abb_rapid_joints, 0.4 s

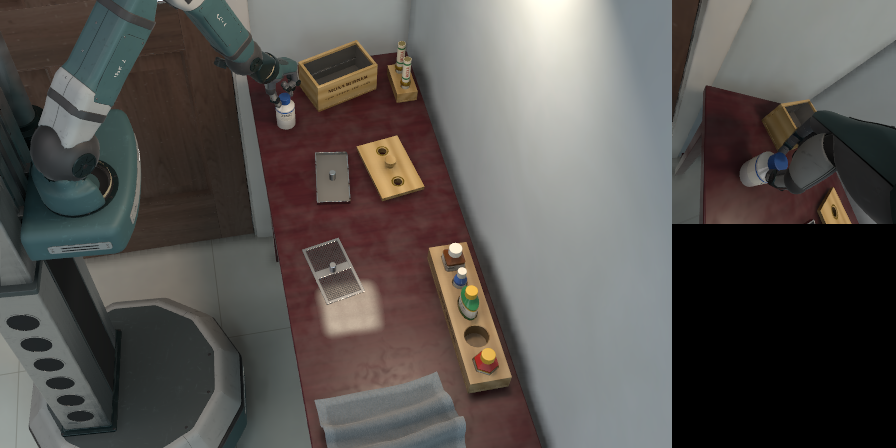R joints -41 39 117 -14 -7, 452 360 866, 5 -5 -100, 69 73 0, 15, tips 15 26 124, 15 67 125, 6 44 74. Torso joints 661. Base. Camera 429 -1009 2255, 6 58 -81, 99 -10 0
MoveAbsJ [-41.4,39.0,117.4,-13.6,-6.6], vmax, fine, tool0;
g_MoveTo 14.6;
Set_thumb [15.5,25.6,124.2];
Set_index [15.4,66.6,125.3];
Set_middle [6.1,43.7,73.8];
Set_torso [661.4];
Set_base [0.0,0.0,0.0];

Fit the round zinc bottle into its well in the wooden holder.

MoveAbsJ [-40.5,36.3,118.5,-12.0,-6.5], vmax, fine, tool0;
g_MoveTo 9.1;
Set_thumb [15.6,29.9,123.9];
Set_index [15.4,62.1,125.3];
Set_middle [6.1,43.8,73.9];
